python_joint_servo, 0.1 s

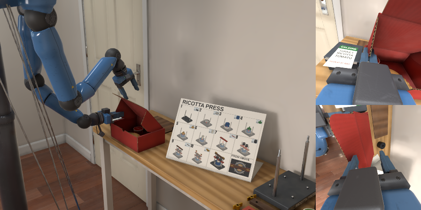R joints -34 11 110 -8 -96 -74, 501 29 277, 42 11 -90, 87 23 43, 65. L joints -36 -10 69 -109 -55 127, 477 143 122, 96 26 -7, 27 -96 1, 6. Torso joints 833. Base. Camera -60 -1593 841, 38 86 -35, 92 -40 -1
right.servo_j([-0.591, 0.184, 1.924, -0.139, -1.681, -1.286])
right.gripper.move(0.065)
left.servo_j([-0.625, -0.177, 1.202, -1.901, -0.965, 2.211])
left.gripper.move(0.006)
torso.move(0.833)
base.move(0.000, 0.000, 0.000)

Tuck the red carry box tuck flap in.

right.servo_j([-0.586, 0.183, 1.859, -0.115, -1.692, -1.280])
right.gripper.move(0.066)
left.servo_j([-0.624, -0.176, 1.210, -1.889, -0.962, 2.198])
left.gripper.move(0.000)
